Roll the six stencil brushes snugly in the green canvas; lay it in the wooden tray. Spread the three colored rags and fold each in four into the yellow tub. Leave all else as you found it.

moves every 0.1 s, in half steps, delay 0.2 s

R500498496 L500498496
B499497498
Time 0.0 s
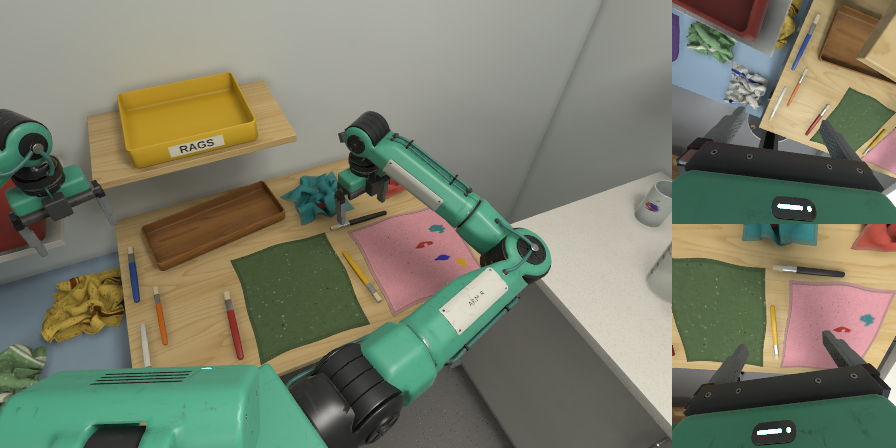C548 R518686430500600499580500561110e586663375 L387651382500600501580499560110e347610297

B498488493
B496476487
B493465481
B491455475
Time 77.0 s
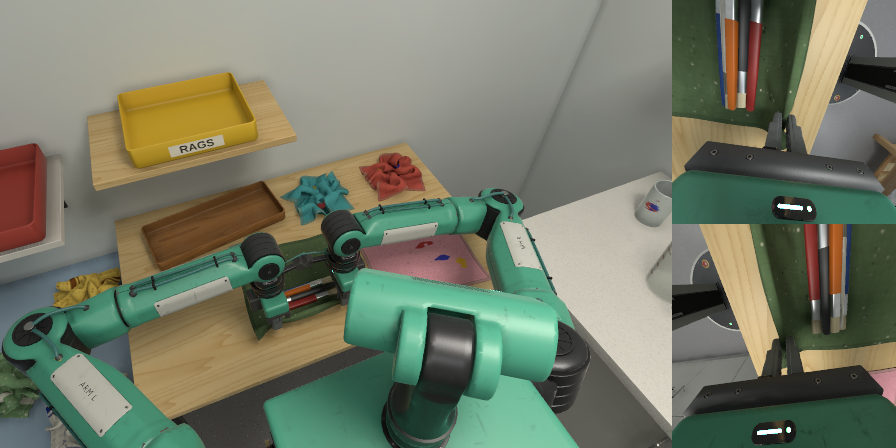C548 R507716388503600492462509592008e593678419 L470716374504600492538491408007e387664334

R491486522486500495500e492490502 L491486522486500495500
R491488524486500495500 L489488525486500495500
R491492524486500495500 L489492525486500495500
R489494525486500495500e484488503 L489494525486500493500
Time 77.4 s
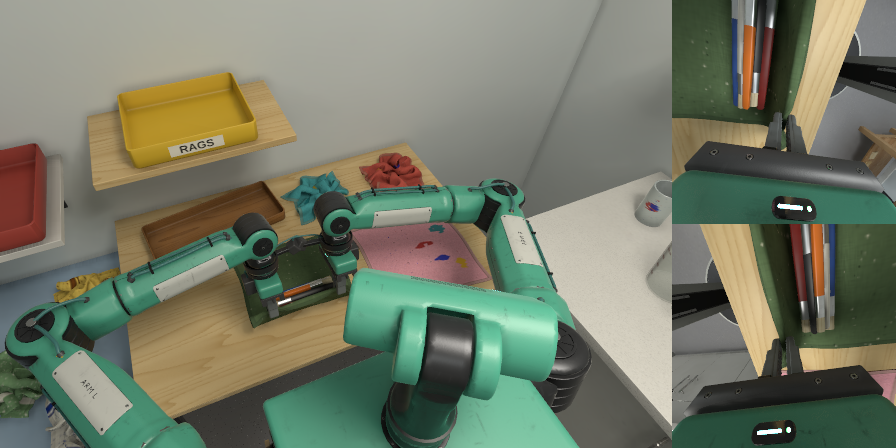C548 R505713393507598482463520591008e592672421 L468712379508598481538480410007e388664336

R489496527486500493500e484474505 L489496525486500493500
R489498527486500493500e480484503 L489500525486500495500
R489502527484500493500e478498501 L489504525484500495500
R491508524482500493500e476498501 L489506525484500493500
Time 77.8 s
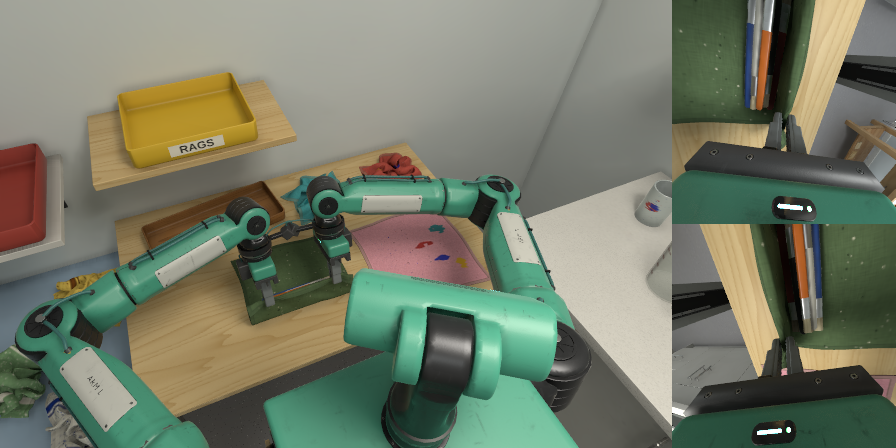C548 R503712399512595471464532588008e589669421 L466711385513595470536468413007e390665338

R491508524484500493500e476484503 L491508524484500493500
R491508520484500493500e474492501 L491510520484500493500e519496521
R493510516484500493500e472508499 L493510516484500493500e519482521
R497512512486500495500e476508499 L495508512486500495500e519490519
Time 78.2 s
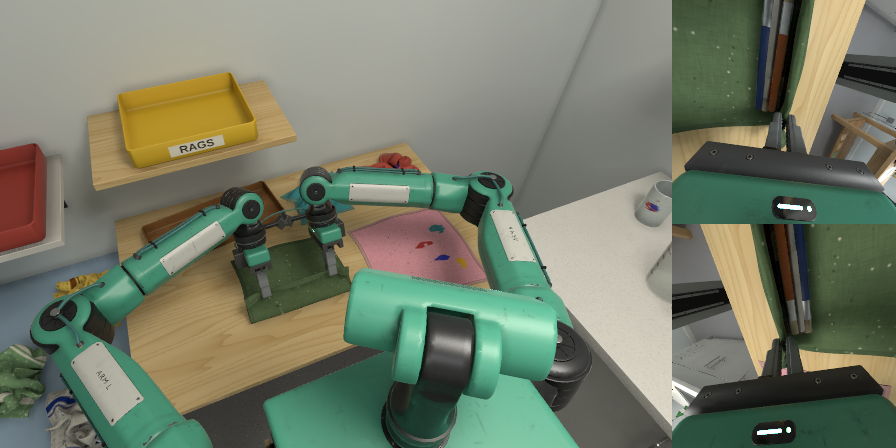C548 R501713405517589458466545583008e584667422 L463712391518589459534455417007e394667342

R498510508490500496500e482502499 L496510506488500497500e515508515
R498502502494500498500e488498501 L498504502e513506511
hold
hold
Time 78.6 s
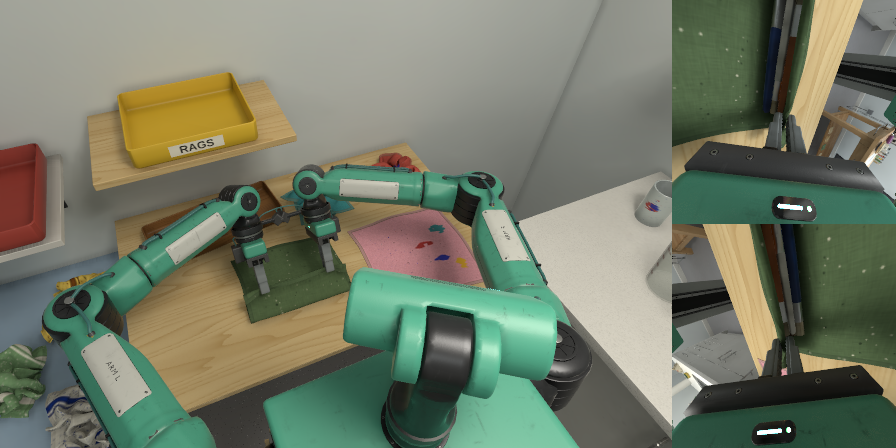C548 R499715408520583449468555577007e580668422 L462715394522583449532444423007e397666345

R502498498
hold
hold
R500500502496498498500 L500500500496500498500
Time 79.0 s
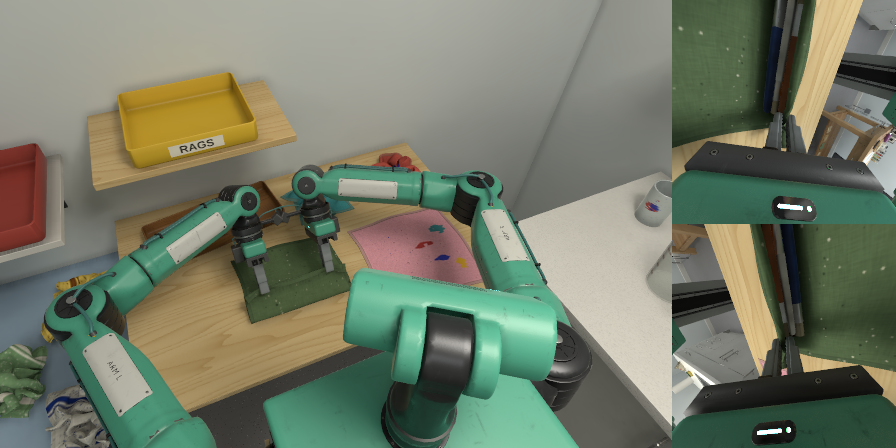C548 R499715408520583448468556577007e580668422 L462715394522583448532444424007e397666345

R498504504492498494500e480494499 L498502504490502495500e515496515
R498508506486500493500e472486499 L498506506484502493500e519492519
R498510508482500491500e466486500 L496508506482500493500e525488525
R498512506482498491500e466492498 L496510504482500493500e525490523
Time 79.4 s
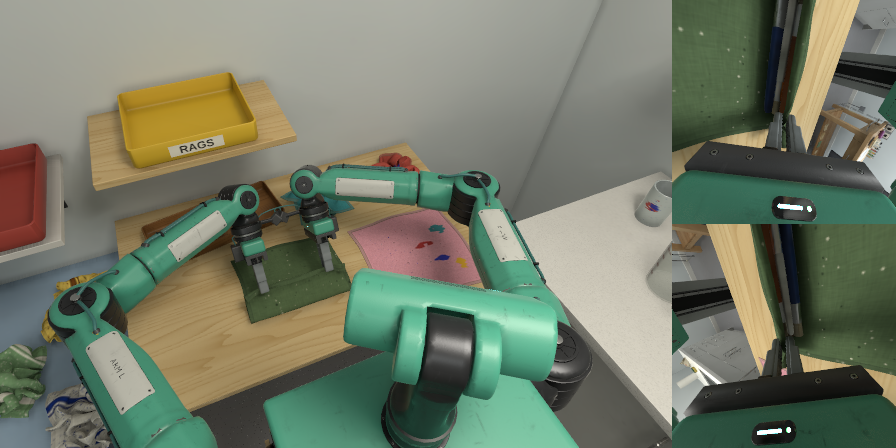C548 R499716409523580445469560574007e578667422 L462715395523579444530439426007e398665347

R498510502484498491500e466502498 L498510504484500493500e525502519
R500508500486500493500e478512495 L500508500486500495500
R502508498490500496500 L500508498490500496500
R502502498496500498500
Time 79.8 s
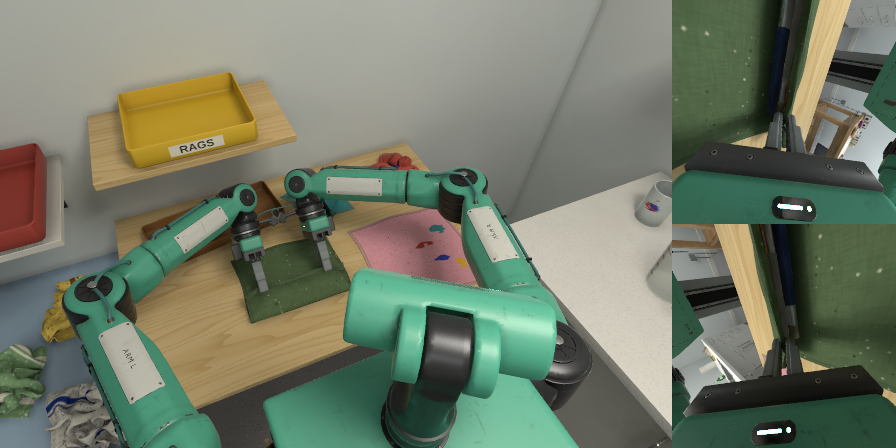C548 R498719411528570434473572565007e572665421 L461718396528570434526428435007e402664351

R500500498 L502500498498500498495
R500498498500500500500 L502496498500500500500
L500498498
hold
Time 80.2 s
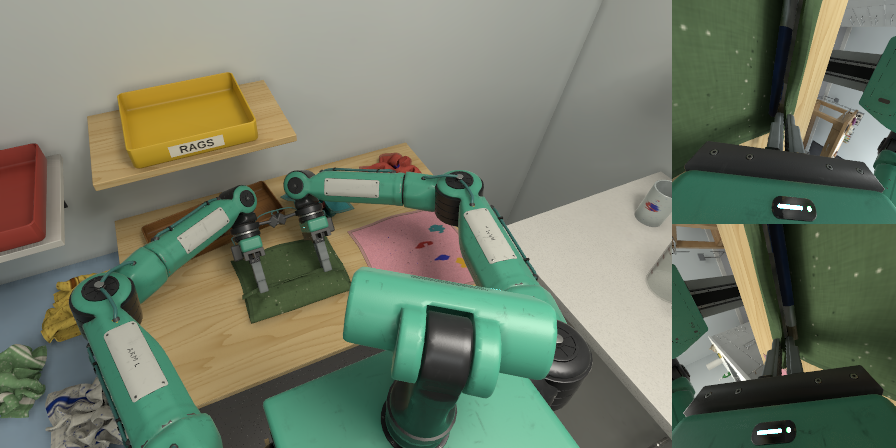C548 R498720411529567432474574562007e570667421 L461719396529567431525425438004e404665352

hold
hold
hold
hold
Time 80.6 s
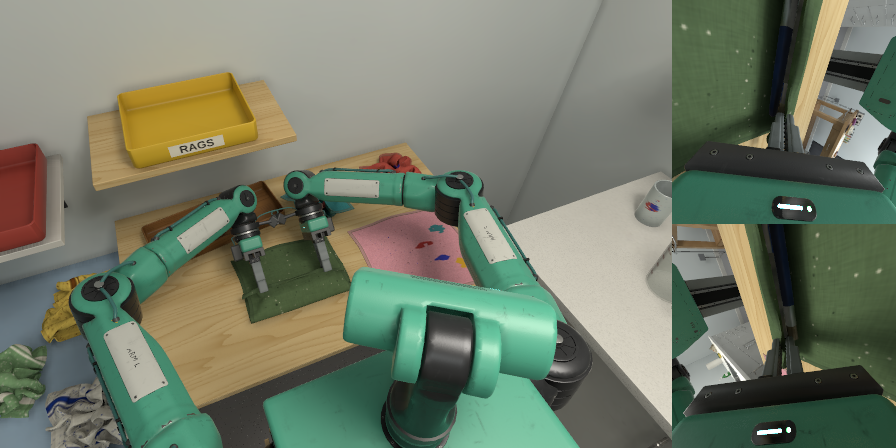C548 R498720411529567432474574562007e570667421 L461719396528567431525426438002e404665352

hold
R502498498500500500518 L502498498500500500523
hold
hold
hold
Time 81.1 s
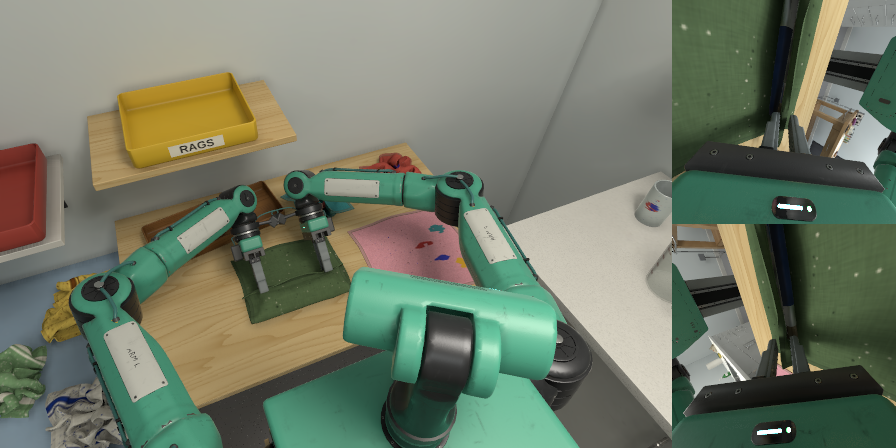C548 R498719411529567432474574562026e570667421 L461719396528567431525426438024e404665352

hold
hold
R500504496506500502490 L500502496506500502490
R500508496512500505500 L500508496512500505500
R500508496518502509500 L500510496518500507500
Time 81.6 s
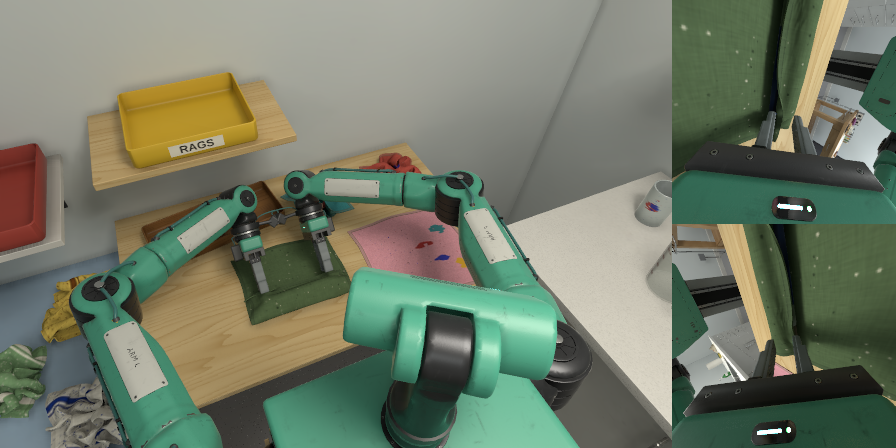C548 R498720411529567432474574562025e570667421 L461719396528567432525426438025e404665352

R500510498523502511500 L500510498522500509500
R498510504525500511500 L498510504525500511500
R496508508527500511500 L496510508527498511500
R496506510527500511500e516482501 L496508510527500511500
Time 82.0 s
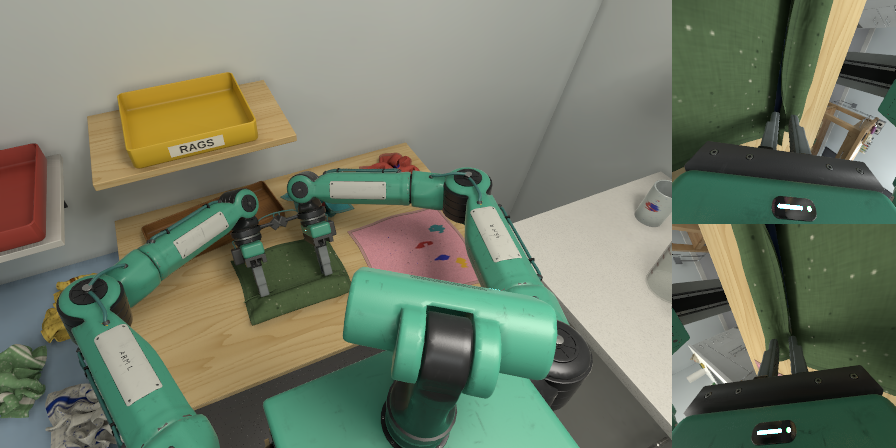C548 R498722411524578442470563572015e574666422 L461721396524578442529437428015e401664349

R496506508527500511500e518482501 L496504508527500511500
R496504508527500511500e514482501 L496504508527500511500
R496504506527500511500e516486501 L496506506527500511500e488484491
R496502508525500511500 L496504508527500511500
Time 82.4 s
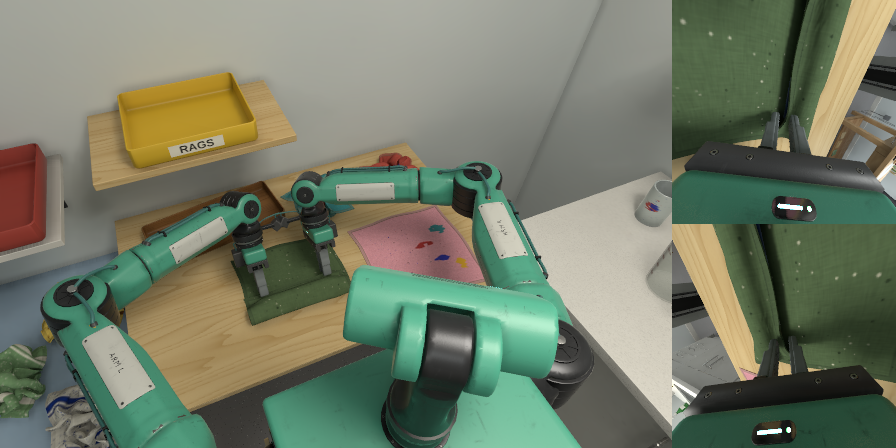C548 R497724413517590459466544583015e578662422 L460723398517590459534455417015e397660346

R498504508525500511500 L498504506527500511500
R498506506525500511500 L498504506525500511500
R498506504523500511500 L498506504522500509500
R498504502518500507500 L498506502516500507500
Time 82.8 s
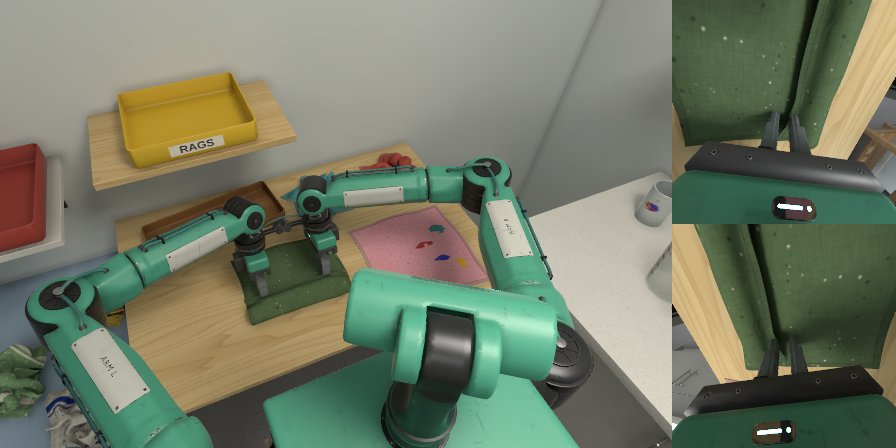C548 R496725415510597477463525590015e582659422 L459725400510597477537475410015e394657343

R498502500512500505500 L500504500512500505500
hold
R502500500
hold
